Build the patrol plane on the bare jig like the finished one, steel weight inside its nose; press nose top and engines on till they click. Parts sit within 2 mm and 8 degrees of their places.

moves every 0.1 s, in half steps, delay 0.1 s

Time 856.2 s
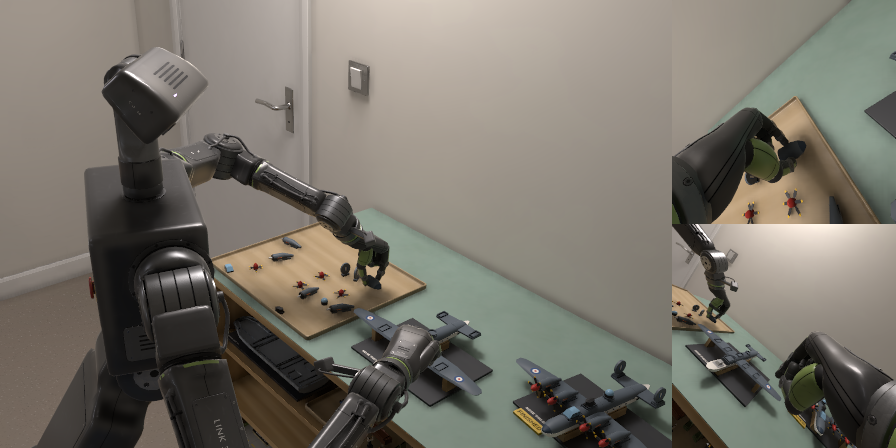C527 R535699521529577557536436568000t521544580i518547624m506544574r490540566l478538559e471689415 L523722633501600500417501444011t515472624i515436625m507456566r490459559l479460554e433654650

L502460407500552500500e508482501
L502476388500562500500e518484498
L503488380499566502500t501493499
L503496375499568502500
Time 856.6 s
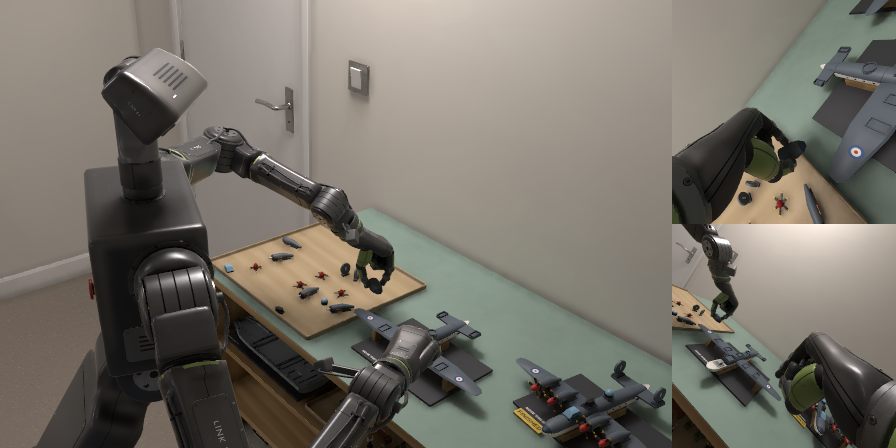C527 R535700520529577557536436568000t521544580i518547624m506544574r490540566l478538559e471690415 L524717611500600500401500483011t515472624i515436625m507456566r490459559l479460554e437651650

L503498375500570500500
L502498377498570499500
L502498377498570499500e558492474
L504498378500568500500
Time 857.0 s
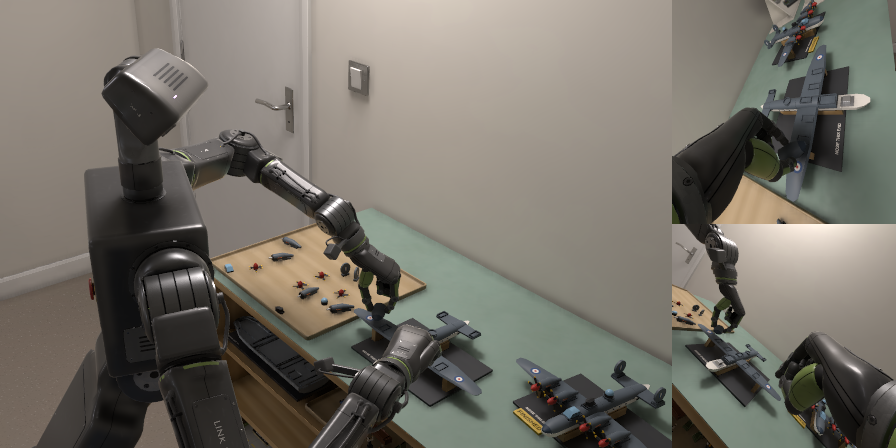C527 R535699520529577557536436568000t521544580i518547624m506544574r490540566l478538559e471690415 L524717588500600500404500529011t515472625i515436625m507456566r490459559l479460554e444652647

L503498380500566500500
L501498392500560500500
L502496411500550500500
L500498436500536500500
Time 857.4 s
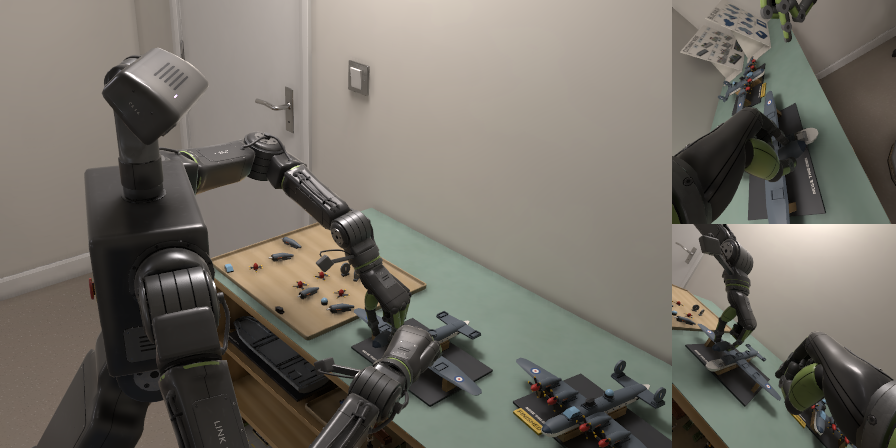C527 R535700520529577557536436568000t521544580i518547624m506544574r490540566l478538559e471690415 L525717561500600501430499572011t515472625i515436625m507456566r490459559l479460554e461650636

L498500463498522499500
L497504484499512497500
L497510497
L497512501500500500500
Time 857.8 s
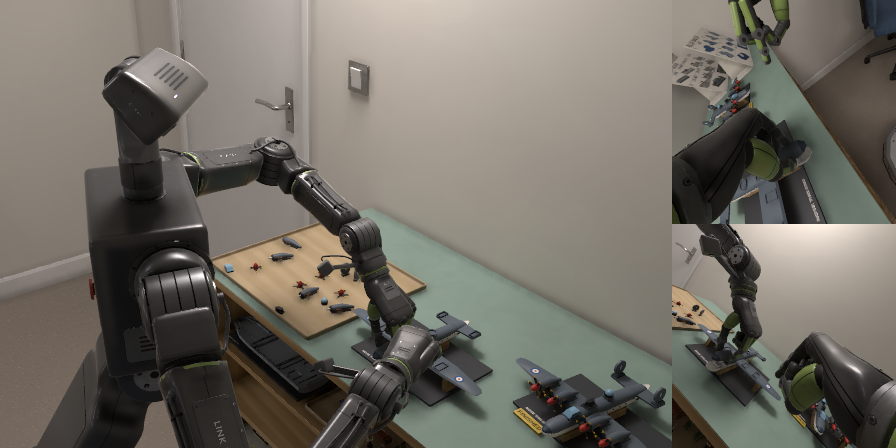C527 R535700520529577557536436568000t521544580i518547624m506544574r490540566l478538559e471690415 L525717556501600500439500579011t515472625i515436625m507456566r490459559l479460554e465651633

L497510501
L497506501
Le503494499
hold
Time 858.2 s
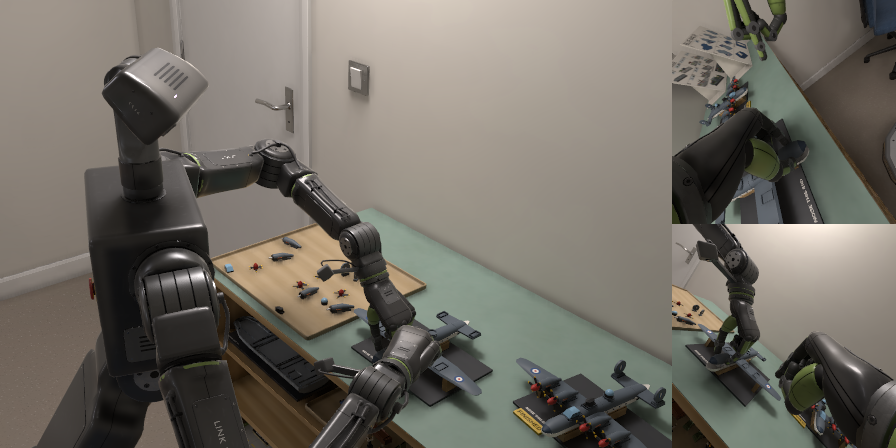C527 R535700520529577557536436568000t521544580i518547624m506544574r490540566l478538559e471690415 L525720556500600500438500579011t515472625i515436625m507456566r490459559l479460554e465652633

hold
hold
hold
hold
hold
L497498501
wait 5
L499498504
L501500504500502500500
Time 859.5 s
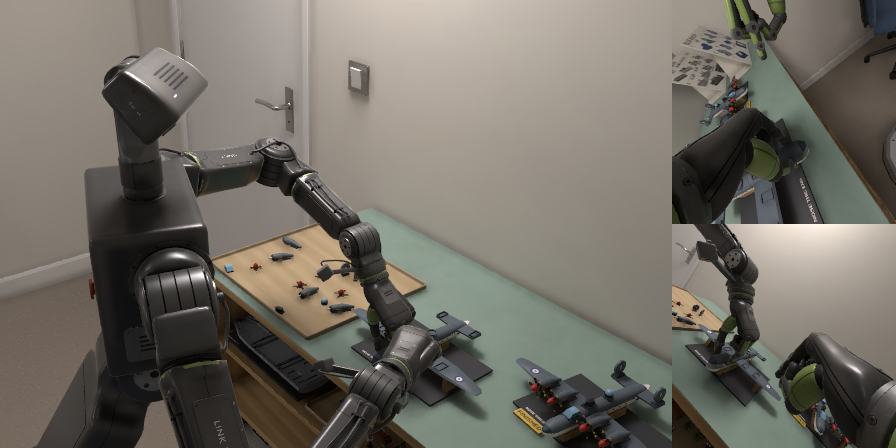C527 R535700520529577557536436568000t521544580i518547624m506544574r490540566l478538559e471689415 L525720556500600500438500579011t515472625i515436625m507456566r490459559l479460554e465651633

L501502504
L499502502
L499504502497500501500
L499506502
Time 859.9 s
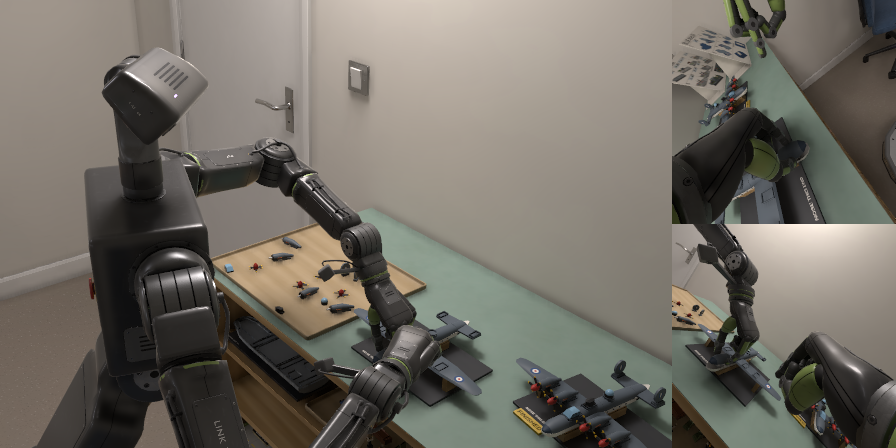C527 R535700520529577557536436568000t521544580i518547624m506544574r490540566l478538559e471689415 L526721557500600500439500579011t515472625i515436625m507456566r490459559l479460554e465652633

L499508502500500500500
L497508501
L496508501
L497506501
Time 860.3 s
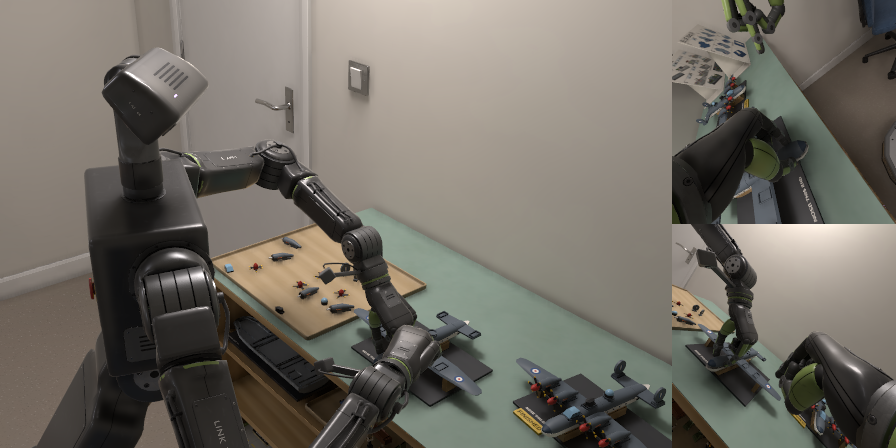C527 R535700520529577557536436568000t521544580i518547624m506544574r490540566l478538559e471689415 L526723557500600500439500579011t515472625i515436626m507456566r490459559l479460554e465653633

L497504501
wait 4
Lt501496499i500503499
Lt499500500i500501500
Lt500502500i500498500
Lt500504500i500496500
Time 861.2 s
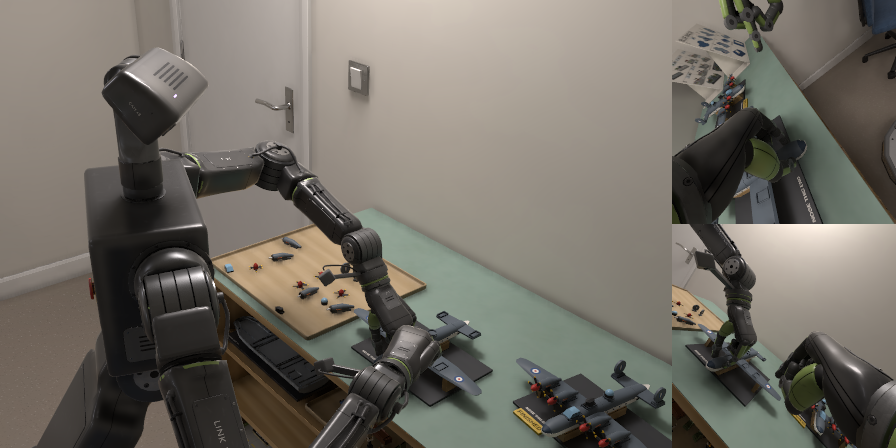C527 R535700520529577557536436568000t521544580i518547624m506544574r490540566l478538559e471689415 L526723557500600500439500579013t515473625i515435626m507456566r490459559l479460554e465653632

Lt500508500i500491500m500500502r500500502l500500502
Lm500501503r500500503l500502503
Lt500504500i500496500m500500506r500500503
L498496499t500501500r499500503l500501503
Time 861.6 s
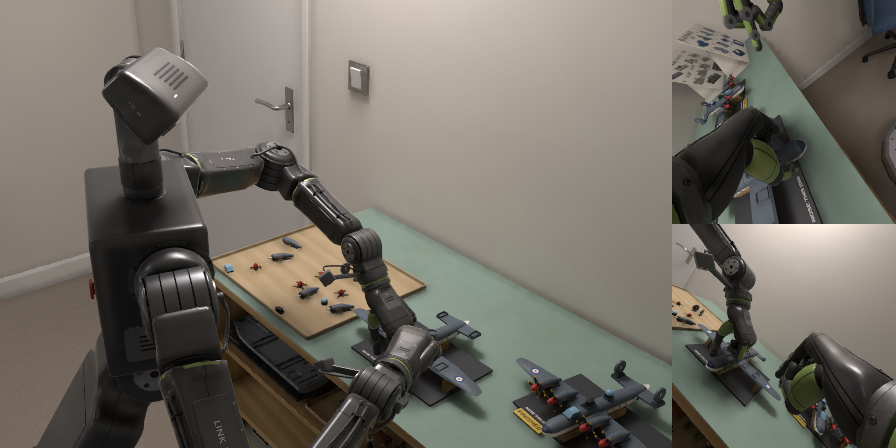C527 R535700520529577557536436568000t521544580i518547624m506544574r490540566l478538559e471689415 L526724557499600500439500579024t515480625i515426626m507457570r490459562l479461556e465653632

Lm499500504
Lt500499500r500500502
Lr500500502l501500502
hold
L497494501r500501501l500500501
L497490501r500501501
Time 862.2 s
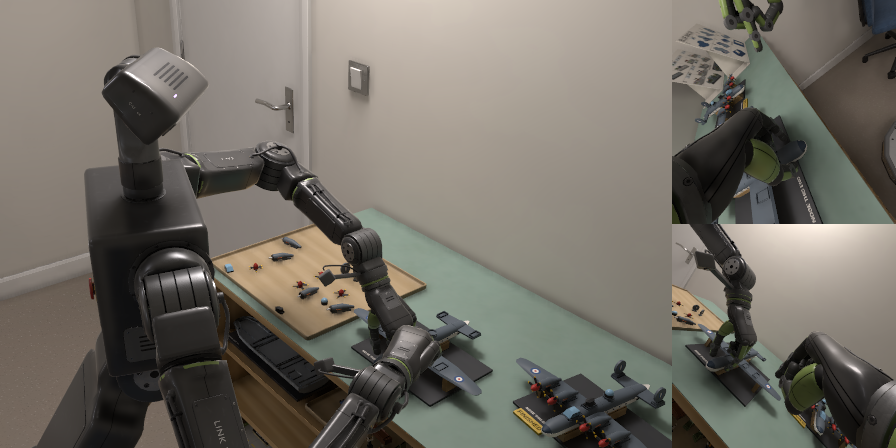C527 R535700520529577557536436568000t521544580i518547624m506544574r490540566l478538559e471689415 L526723557499600500439500579023t515480625i515426626m506457574r490459565l479461560e465653632

L499482502
L501474503
L509474510
L522482521
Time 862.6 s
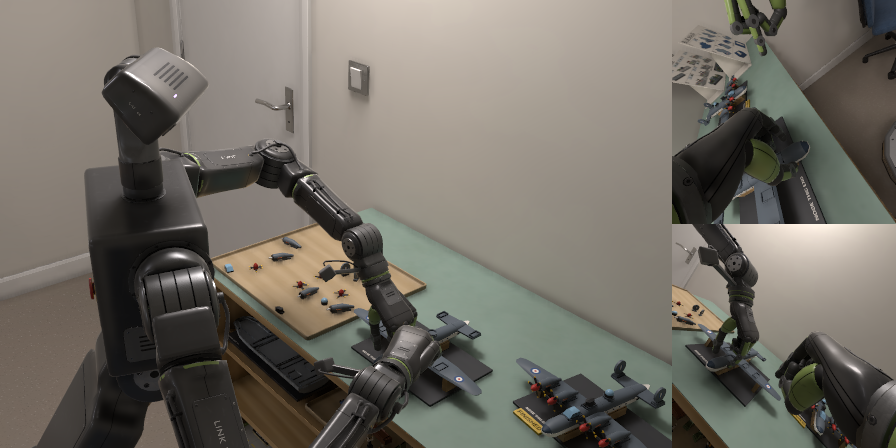C527 R535700520529577557536436568000t521544580i518547624m506544574r490540566l478538559e471689415 L526719557500600500439500579023t515480625i515426626m506457574r490460566l478461560e465651633

R495498507498500499500 L540492536
R493498519496500501500 L557496548
R489500541490498505500 L569498557
R484506567482494508500 L576498562
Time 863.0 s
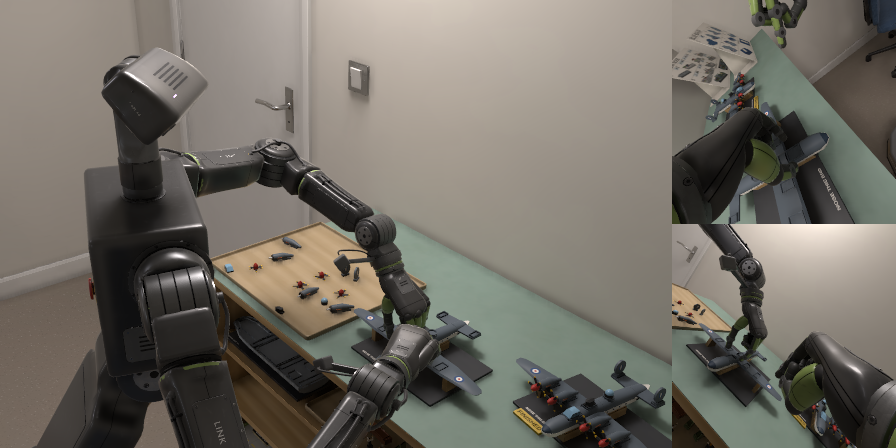C527 R534700523529578555536438570000t521544580i518547624m506544574r490540566l478538559e472694420 L536718566499600500439500579023t515480625i515426626m506457574r490460566l478461560e466653631

R479516592477492511500 L573500563
R474528612472492511500 L569500557e529510466
R472542613472492511500 L557504548
R475552599475494510500 L540508536
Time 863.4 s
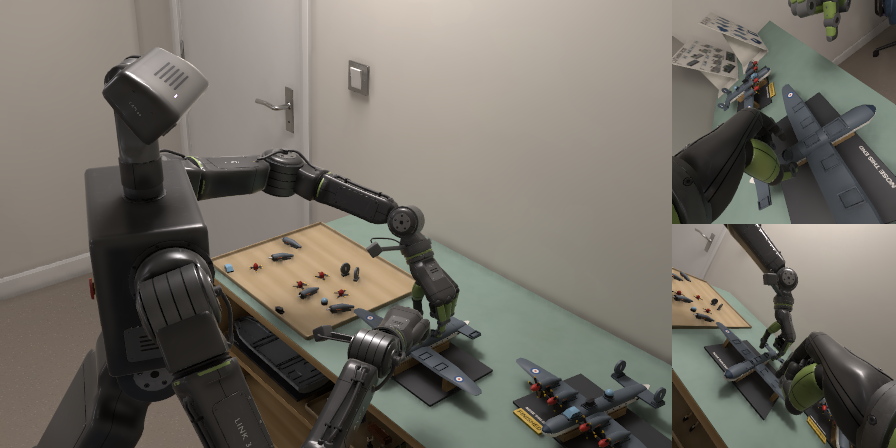C527 R530705543519589542536454581000t521544580i518547624m506544574r490540566l478538559e483704444 L552718578499600499439500580023t515480625i515426626m506457574r490460566l478461560e472656624

R480554573481496506500 L522518521
R486548544488496504500 L510524508
R492536521495498502500 L500524500503498499500
R497522508 L498516499
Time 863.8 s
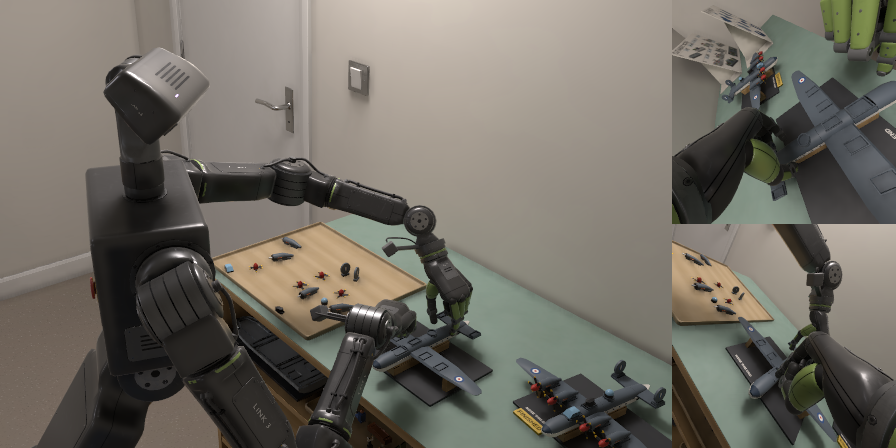C527 R527716556514594531536466587000t521544580i518547624m506544574r490540566l478538559e485706455 L557722582499600499439500580023t515480625i515426626m506457574r490460566l478461560e474658621

R498512499 L498508499
hold
hold
hold
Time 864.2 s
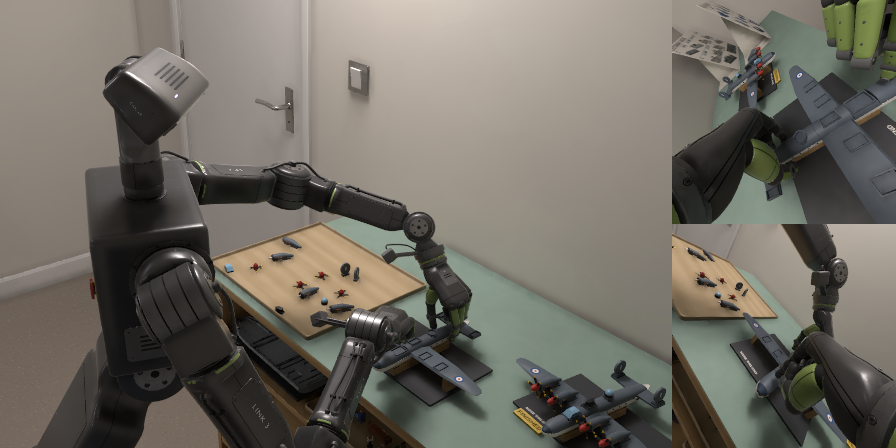C527 R527720557513594530536467587000t521544580i518547624m506544574r490540566l478538559e484707455 L557725582500600500439500579023t515480625i515426626m506457574r490460566l478461560e474660621

hold
hold
L497498497
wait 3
Lt500494500i500506500
L498496499
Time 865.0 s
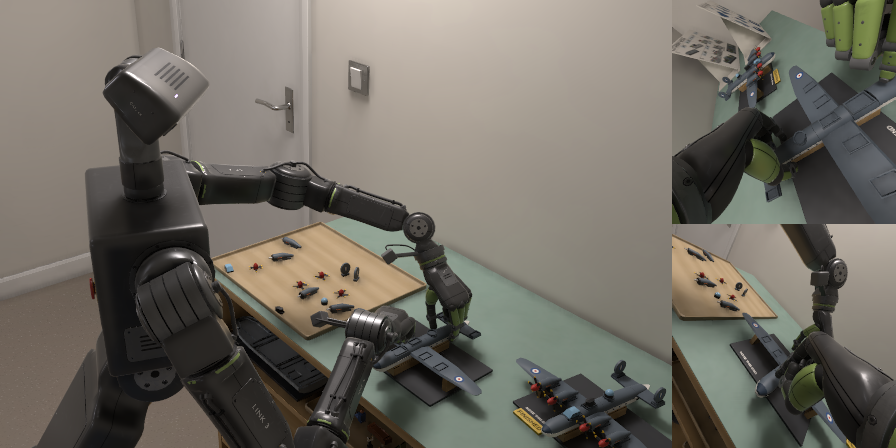C527 R527719557513594531536467587000t521544580i518547624m506544574r490540566l478538559e484707455 L557725582500600500439500579023t515479625i515427626m506457574r490460566l478461560e474660621

Lt500495500i500506500
Lt500495500i500507500
Lt500495500i500507500
Lt500499499i500503499
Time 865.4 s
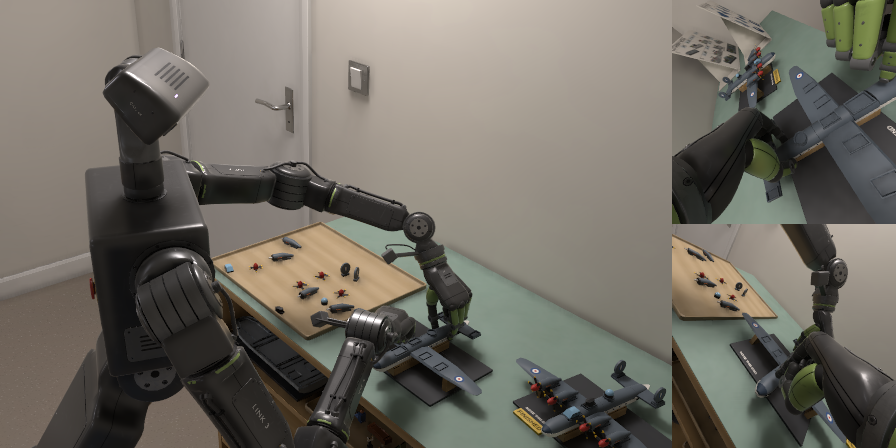C527 R527719557513594531536467587000t521544580i518547624m506544574r490540566l478538559e484707455 L557725582500600500439500579013t515473625i515433626m506457574r490460566l478461560e474660621

Lt501494498i501507497r500500499
Lt501489497i502513496m500500497r500500497l501499498
Lt501485496i502516495
Li502515496m500500497r500500497l501499497
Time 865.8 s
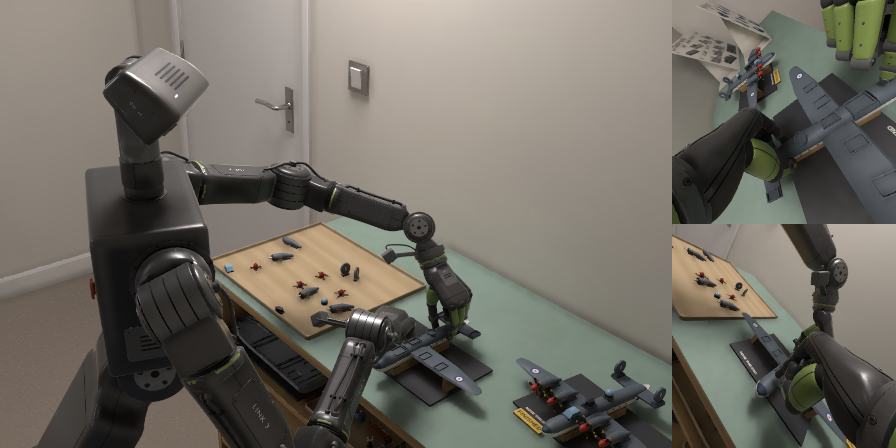C527 R527719557513594531536467587000t521544580i518547624m506544574r490540566l478538559e484707455 L557725582500600500439500579012t515472624i515435625m506457572r490460564l479461558e474660621

Lm500500497r500500497
Lm500500497l501500498
Lm500500497r500500497l500500498
L498500499m500500497l500500498
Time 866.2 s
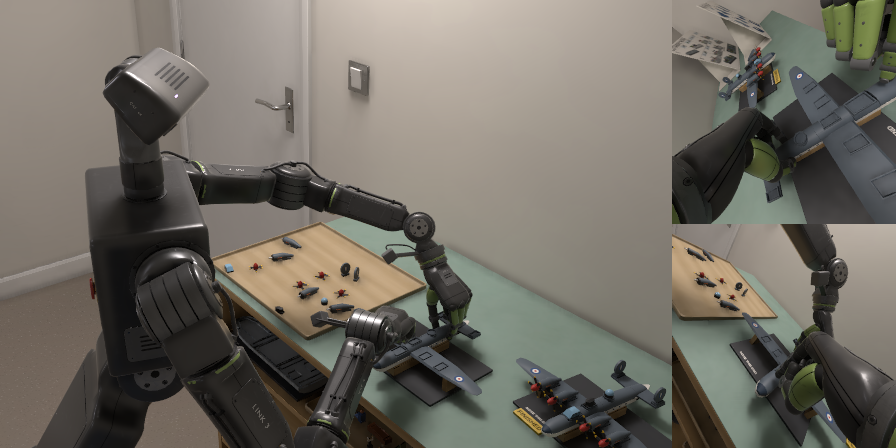C527 R527719557513594531536467587000t521544580i518547624m506544574r490540566l478538559e484707455 L557725582500600500439500579011t515472624i515435625m506457568r490460561l479460556e474660621

hold
L496500499m500500497r500499497l500499498
hold
hold
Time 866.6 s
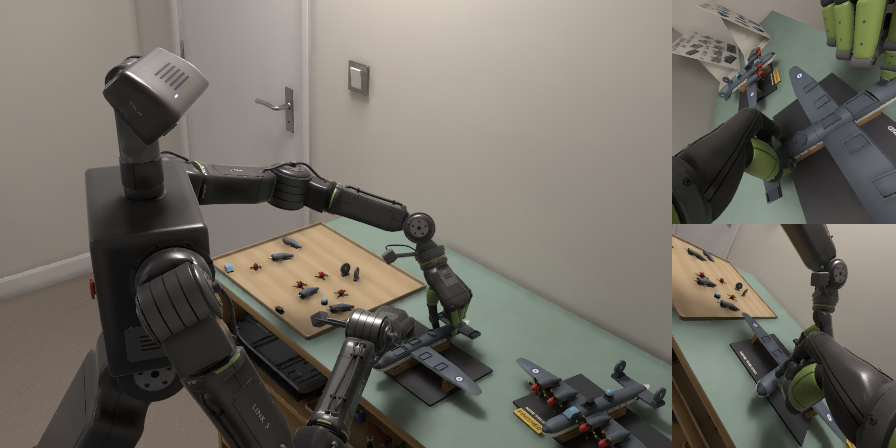C527 R527719557513594531536467587000t521544580i518547624m506544574r490540566l478538559e484707455 L557725582500600500439500579011t515472624i515435625m506457565r490459558l478459553e474660620

R498500499 Lm500499498r500499499l500499498
hold
R500502500
R500502500 Lm500499500r499499499
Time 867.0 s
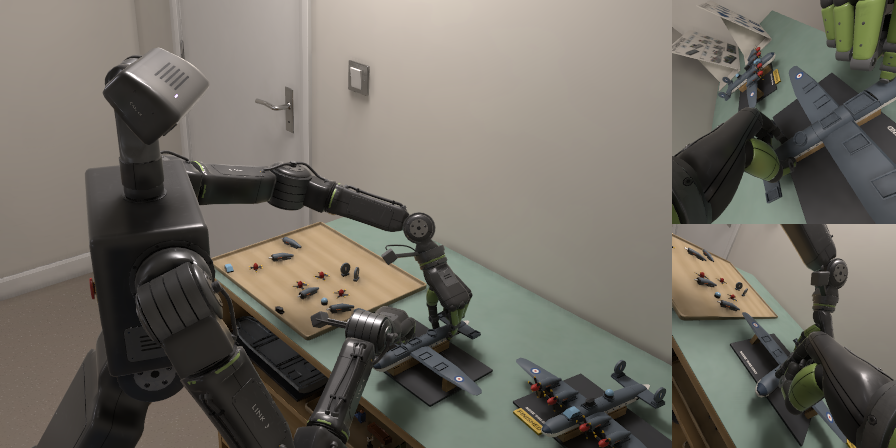C527 R527720557513594531536467587000t521544580i518547624m506544574r490540566l478538559e484707455 L557725582500600500439500579012t515472624i515435625m506456563r490458557l478458551e474660620

R500506500
R497512501
R498514499
R498512499
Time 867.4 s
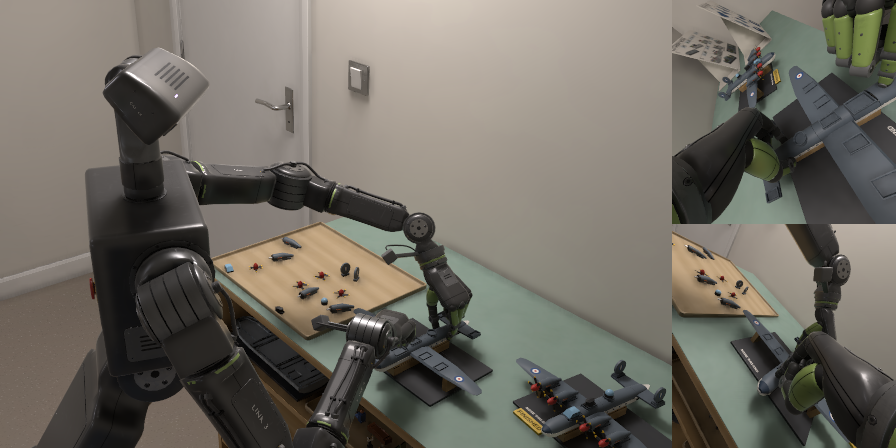C527 R527722557513594531536466587000t521544580i518546624m506544574r490540566l478538559e483707455 L557725582500600500439500579012t515472624i515435625m506455563r489458556l478458551e474660620

R498514499497500501500
R498522499i499502501
R496526499
R497530497i499503501
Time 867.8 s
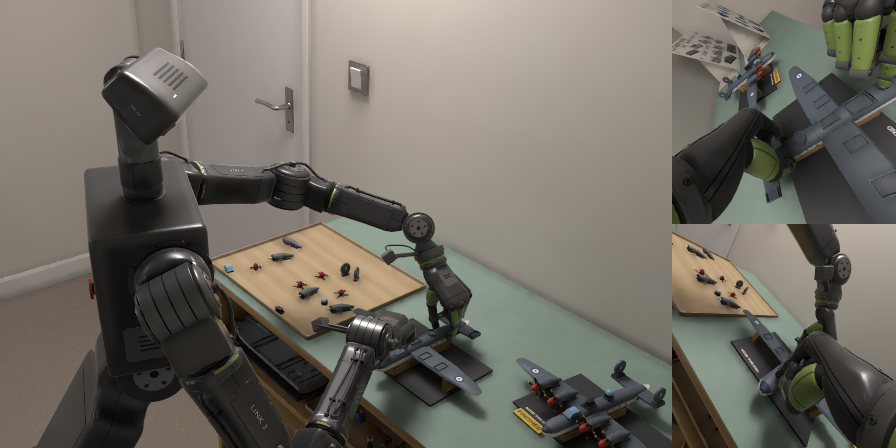C527 R527722557514594532536466587000t521544580i517546624m506544574r490540566l478538559e483707455 L557725581500600500439500579012t515472624i515434625m506455563r489458556l478458551e474660620

hold
Ri499503501
R499524497i499504501
R499516497
R498506499
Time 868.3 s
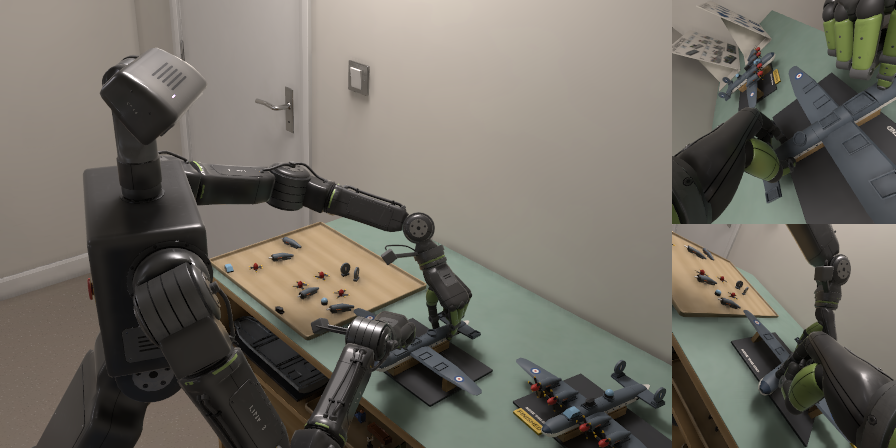C527 R527723557514594531536466587000t521544580i517547624m506544574r490540566l478538559e483707455 L557725581500600500439500579012t514472624i515434625m506455563r489458556l478458551e474660620

R498496499i499505501
R498488499
R498484499i499505502
Ri499503501
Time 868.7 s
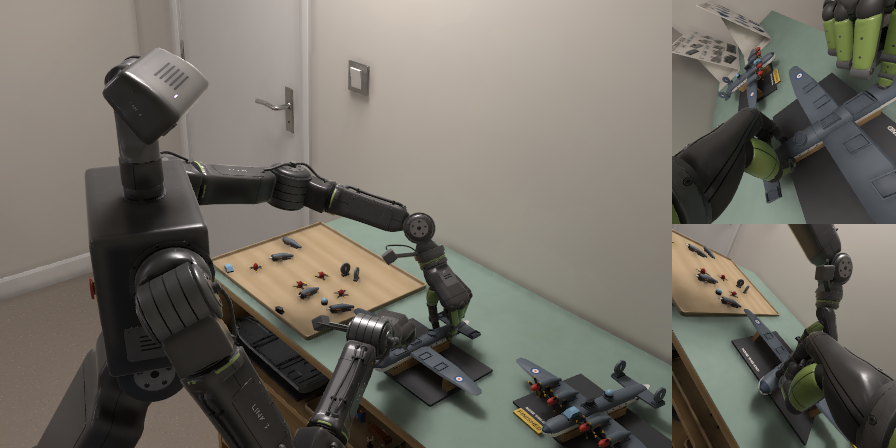C527 R527721557513595530536468588000t521544580i517548624m506544574r490540566l478538559e484707455 L557725582499600500439500579012t515472624i515434625m506455563r489458556l478458551e474660620

R496492499i499500500
Ri500498499
Ri500498499
Ri500499500
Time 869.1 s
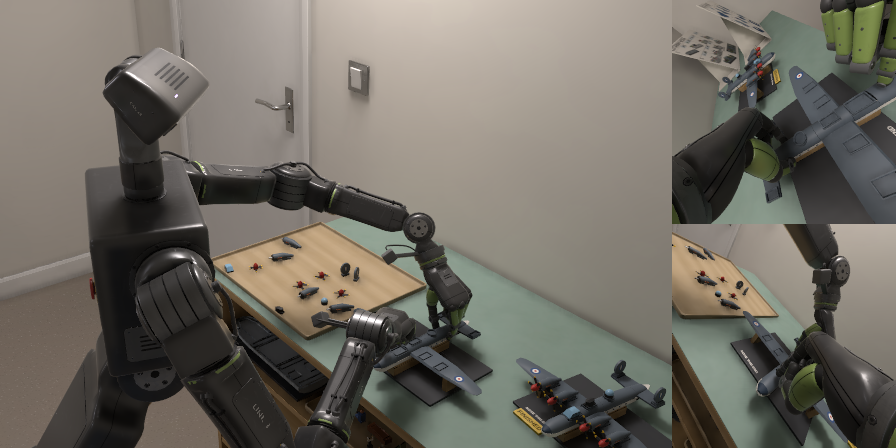C527 R527720557513595530536468588000t521544580i517548625m506544574r490540566l478538559e484707455 L557725582500600500439500579012t515472624i515434625m506455563r489458556l478458551e474660620

Ri500499500
hold
Ri500499500
hold
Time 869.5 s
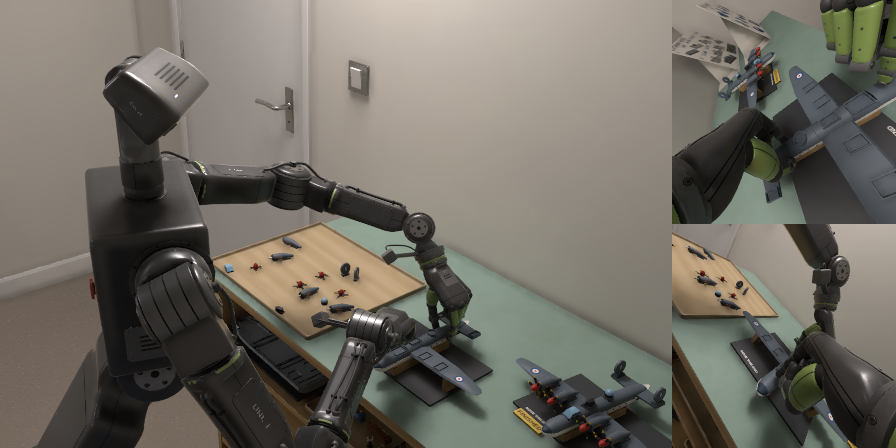C527 R527720557513595530536468588000t521544580i517547624m506544574r490540566l478538559e484707455 L557725582500600500439500579012t515472624i515434625m506455563r489458556l478458551e474660620

hold
R500492500i500501500 Lt501493498i501508498
R499480497 Lt500501500i500501500
R500462489503500497500 Lt500502500i500498500
R503450474508502496500 L498498499t500504500i500496500
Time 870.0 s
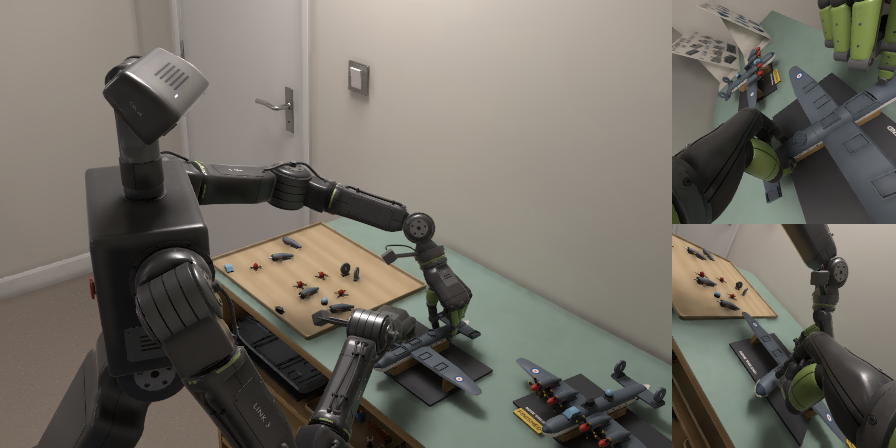C527 R527719557513595530536468587000t521544580i518546624m506544574r490540566l478538559e485706456 L557725582500600500439500579013t515472624i515434626m506455563r489458556l478458551e474660620

R508438448513504494500i500502501e495490456 L498492499t500507500i500493500m500500502r500501502l500501501
R513432424520504492500 L496482499t500506500i500493499m500501507r501503503l501503503
R518440398525506490500 L493468502t500503500i500497500m500502508r500501506l500501504
R521456384529508489500 L484460509m500501507r500501504l501501503
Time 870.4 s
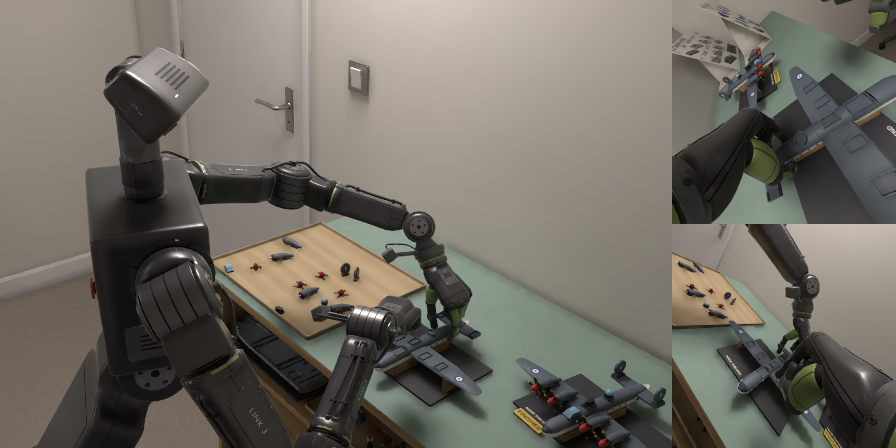C527 R530704545519590540536455582000t521544580i518547624m506544574r490540566l478538559e482702439 L557723582499600500439500579023t515479624i515426625m506456567r490460559l478460553e473658622

R520476392528508489500 L467460522m500500505r500500503l500499504
R516490410523506489500 L447470536498498499500m500500502r500500502l501501504e452480557
R511496440516506491500 L424484556498496499500m500500502r500500502l501501504e432482571
R509498465510504495500 L408494566498496499500r500500502e413488575
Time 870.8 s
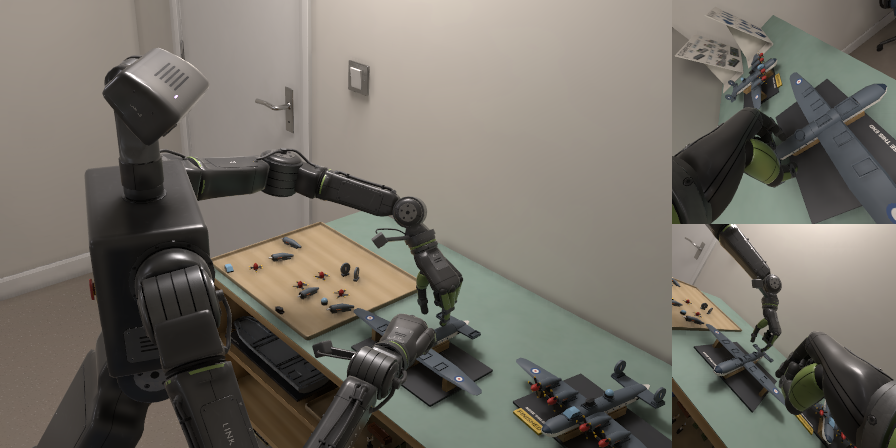C527 R533700525527580554536440571000t521544580i518548624m506544574r490540566l478538559e473694421 L551717586500600500438500579023t515479624i515426626m506457573r490460563l478460557e467655630

R503500486 L397500571498496499500r500500502l500500501e402492571
R499500496 L397498573498494499500r500500502e396490562
L397498573497494501500e394488553
L396498571497496501500
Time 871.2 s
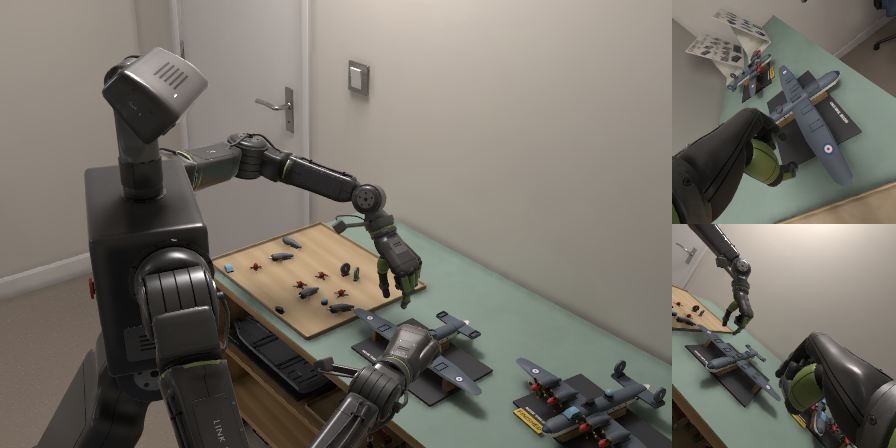C527 R535700521529577557535436568000t521544580i518548624m506544574r490540566l478538559e471690415 L528716603502600499435501576023t515479624i515426626m506457574r490460566l479461559e440651648

L396498571499496502500
L397500571500496500500
L397502571498496499500
L398508569497496501500
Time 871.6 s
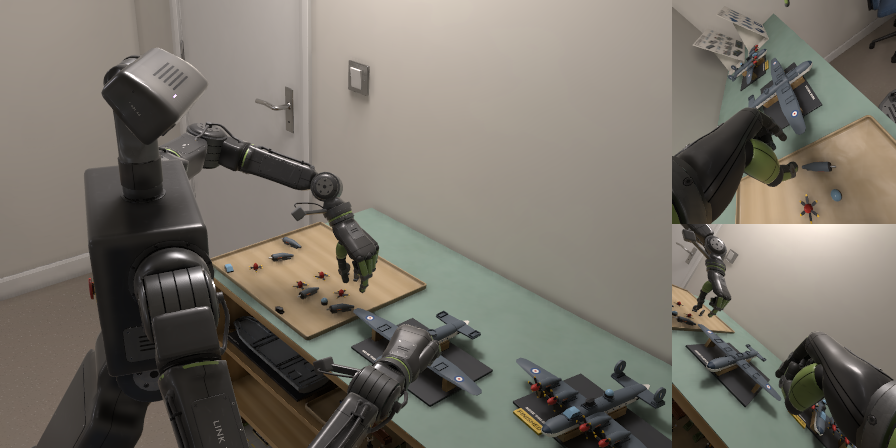C527 R535699521529577557535436568000t521544580i518548624m506544574r490540566l478538559e471690415 L508716617502600499433502574023t515479624i515426626m506457574r490460566l479461559e422649653

L409518563499496502500
L423528553500496500500
L446532538
L466532524
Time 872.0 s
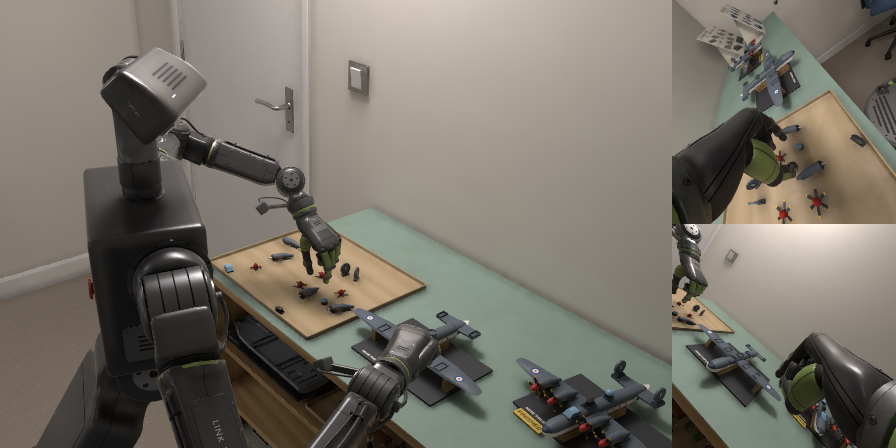C527 R535699521529577557535436568000t521544580i518548624m506544574r490540566l478538559e471690415 L488721632502600498430503571023t515479624i515426626m506457574r490460566l479461559e402646654

L484526509
L493516502
R499498497
hold
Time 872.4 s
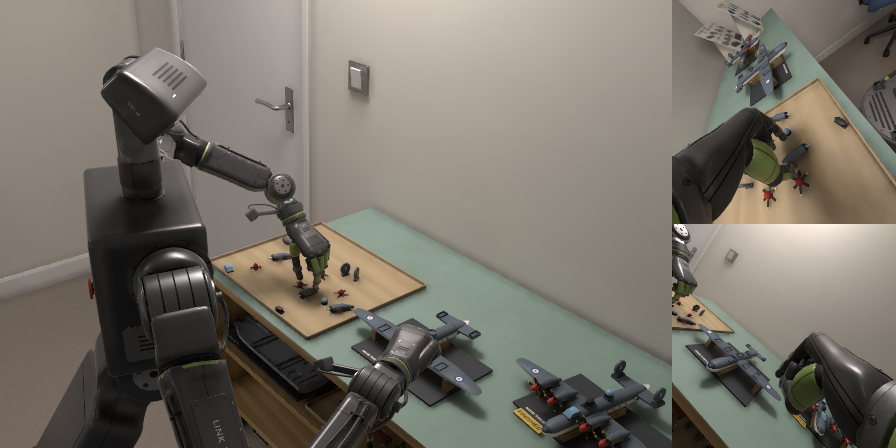C527 R535700521529577557536436568000t521544580i518548624m506544574r490540566l478538559e471690415 L485726634502600498430503572023t515479624i515426626m506457574r490460566l479461559e401646653

hold
hold
L501498498
hold
hold
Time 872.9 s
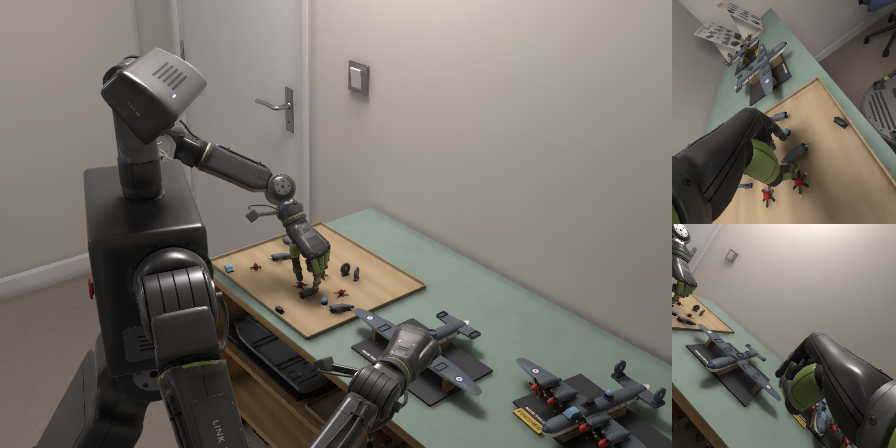C527 R535699521529577557536436568000t521544580i518548624m506544574r490540566l478538559e471690415 L485726634502600498430503572023t515479624i515426626m506457574r490460566l479461559e402647653

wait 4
L501500498
L500504500
L500512500
L500518500498498499500
L501520498
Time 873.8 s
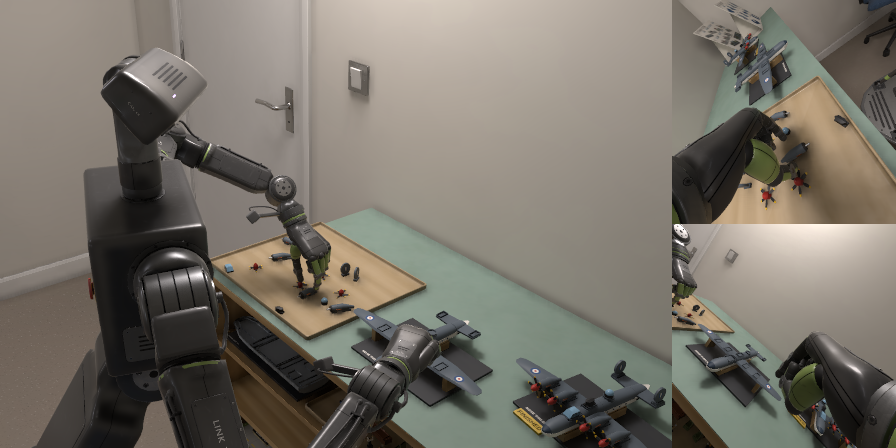C527 R535699521529577557536436568000t521544580i518548624m506544574r490540566l478538559e471690415 L485728634502600497430503571023t515479624i515426626m506457574r490460566l479461559e403648653

L499518497
L499512497
L498506499
L499502497
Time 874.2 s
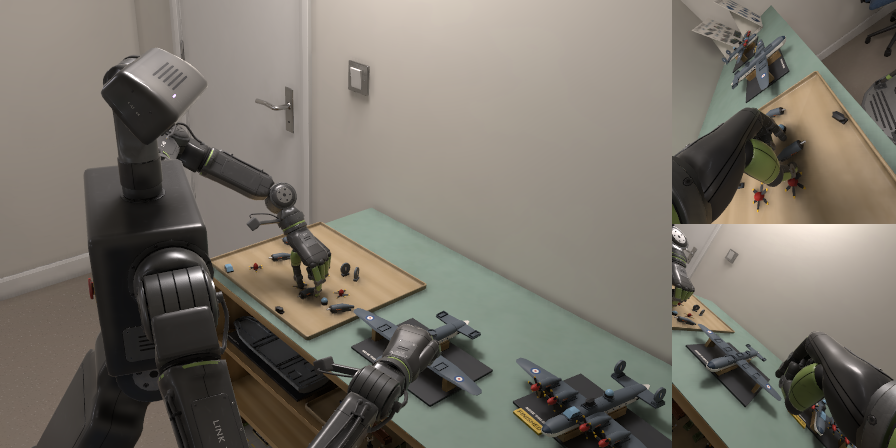C527 R535699521529577557536436568000t521544580i518548624m506544574r490540566l478538559e471690415 L485732634502600497430504571023t515479624i515426626m506457574r490460566l479461559e404649653

hold
hold
hold
Lt500496501i500506500
hold
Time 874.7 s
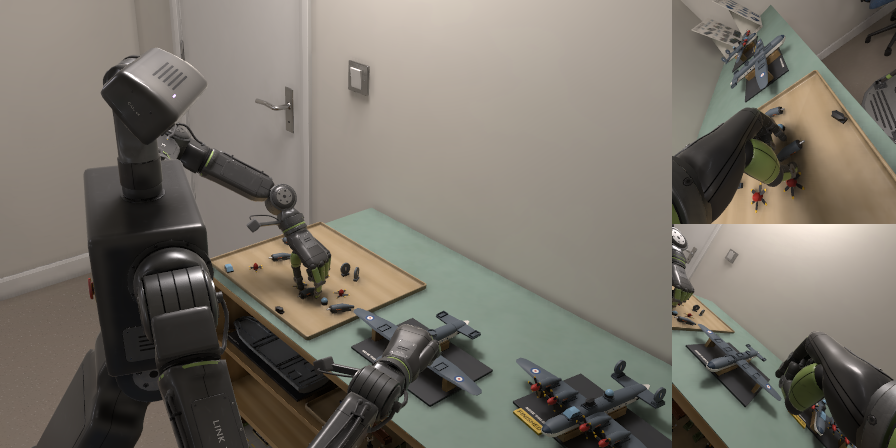C527 R535699521529577557536436568000t521544580i518548624m506544574r490540566l478538559e471690415 L485733634502600497430504571023t515479624i515426626m506457574r490460566l479461559e404649653

Lt500495500i500506500
Lt500494500i500506500
Lt500494500i500506500
Lt500495500i500507500
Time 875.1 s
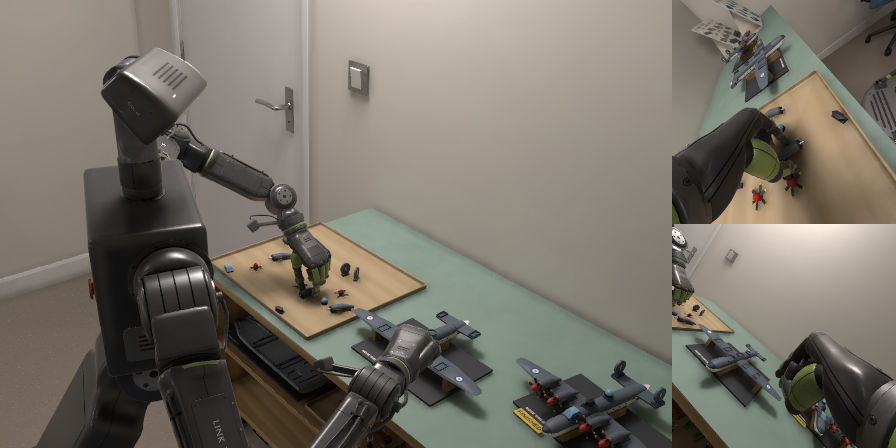C527 R535699521529577557536436568000t521544580i518548624m506544574r490540566l478538559e471690415 L485733634502600497430504571012t515473625i515434626m506457574r490460566l479461559e404649653

Lt500495500i500507500
Lt500494500i501507500
Lt500494500i501507500
Lt501496498i501506498
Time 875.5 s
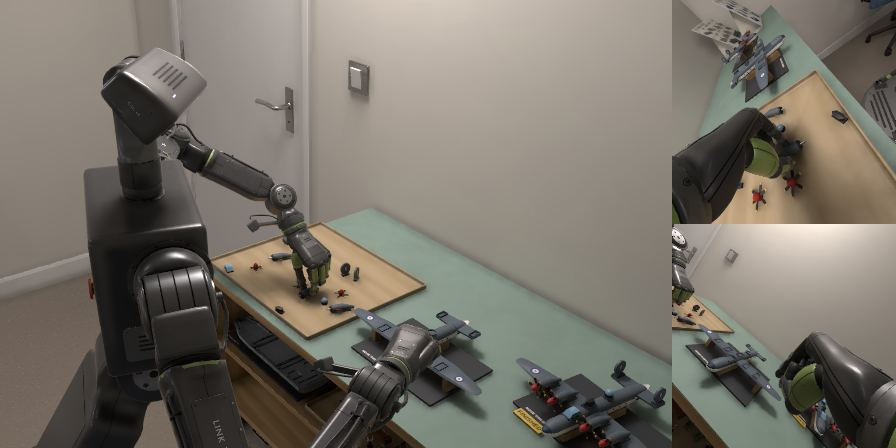C527 R535699521529577557536436568000t521544580i518548624m506544574r490540566l478538559e471690415 L485732634502600497430504571005t515468625i516440627m506457574r490460566l479461559e404649653

L498498499t501492497i502509496m500500497r500500497l501500498
Li501508496
Lt501488497i501510497m500500497r500500497l501500497
Lt501489498m500500497r500500497
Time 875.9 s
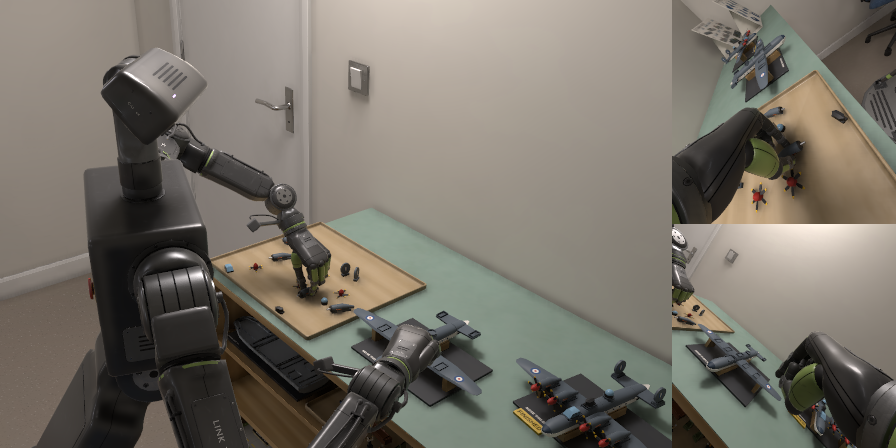C527 R535699521529577557536436568000t521544580i518548624m506544574r490540566l478538559e471690415 L485732634502600497430504571004t515468625i516442625m506456572r490460563l479461558e404649653

Lm500500497l500500497
Lm500500497r500500497
hold
L499494497m500500497r500499498l500499498
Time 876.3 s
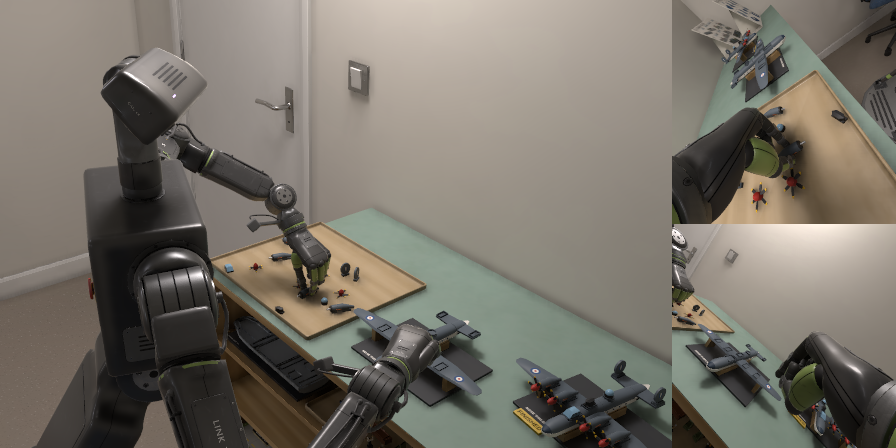C527 R535699521529577557536436568000t521544580i518548624m506544574r490540566l478538559e471690415 L485732634502600497430504571004t515468625i516442626m506456568r490460560l479461554e404649653

L499486497
L501472498
L502456494m500499498r500499499l500499499
L511446481500502500500
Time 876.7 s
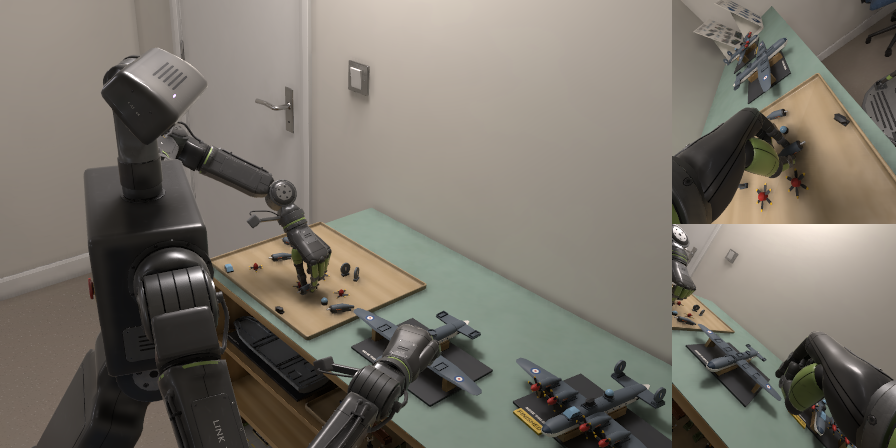C527 R535699521529577557536436568000t521544580i518548624m506544574r490540566l478538559e471690415 L486727634502600497430504571004t515468625i516442626m506456566r490459559l478460553e402647653

L526440463
L545446440r499499499e530492505
L562458418502502501500
L574474401502504501500
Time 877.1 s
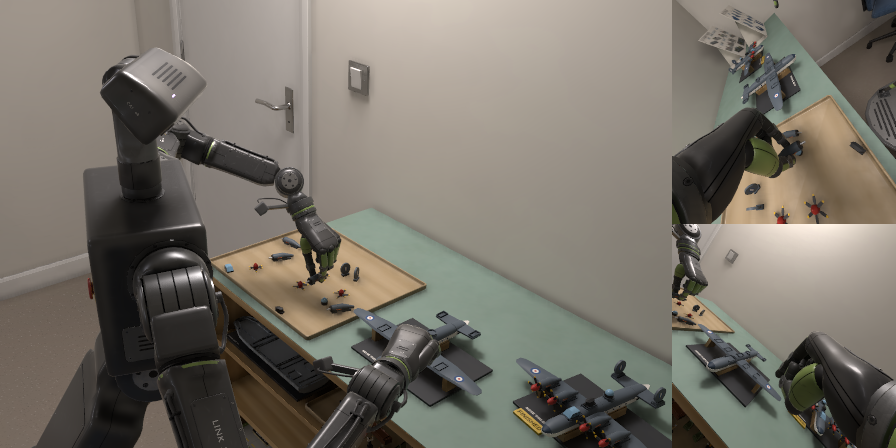C527 R535699521530577557535436568000t521544580i518548624m506544574r490540566l478538559e471690415 L495716622502600498431503572005t515468625i516442626m506455565r490458557l478459552e408646654

L577490394502504501500
L580496391500504500500
L580496391501504498500
L580496391501504498500e616512468
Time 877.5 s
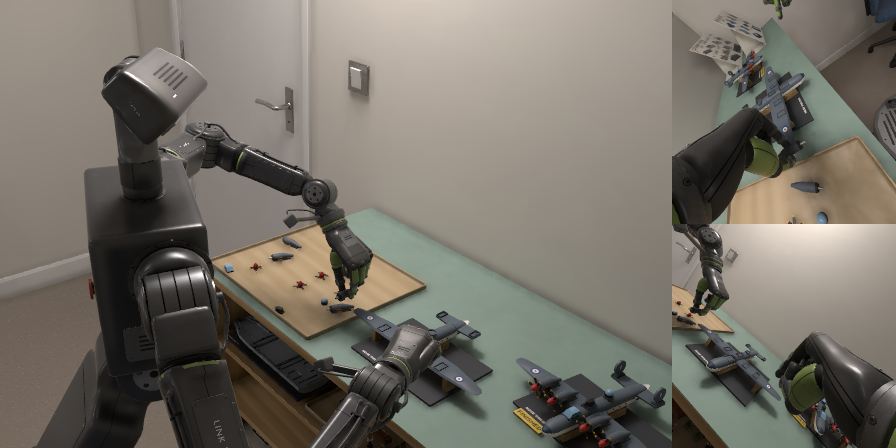C527 R535700521529577557536436568000t521544580i518548624m506544574r490540566l478538559e471690415 L512715599502600498433502574005t515468625i516442626m506455565r489458557l478459552e430651651

L579498393e618508458
L580498391503502499500e615508448
L579498393503504499500e610510438
L579496393503504499500e605506428
